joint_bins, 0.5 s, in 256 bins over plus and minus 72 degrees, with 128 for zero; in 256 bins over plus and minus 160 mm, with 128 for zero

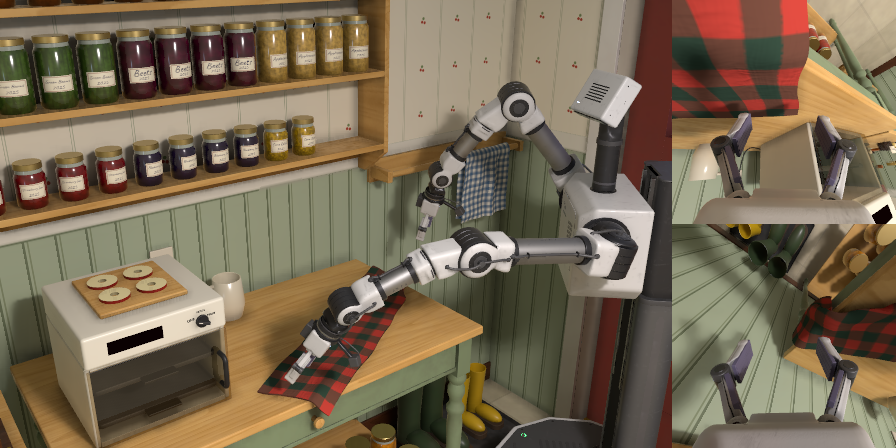R joints 149 -15 113 -4 -24 23, 543 -221 150, 22 -22 -95, 20 96 -17, 81. L joints 104 24 37 15 -37 -48, 807 505 64, 54 -3 -84, 21 97 9, 80. Torso joints 607. Camera 482 1867 971, 15 -92 -36, -99 -16 -1

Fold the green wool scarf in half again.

128 128 128 129 128 128 214 128 128 128 128 128 128 213 128
